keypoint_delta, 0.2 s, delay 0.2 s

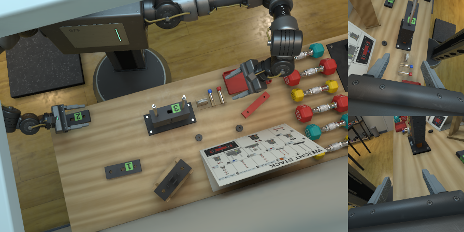R -379 1190 224, 89 40 23, 26 0 -97, 72. L 223 1023 301, -62 76 -18, -28 0 96, 72. Base. Camera 1311, 0 98 18, 100 0 0

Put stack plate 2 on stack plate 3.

R417563502501499499500500499 L500500500 B500500500
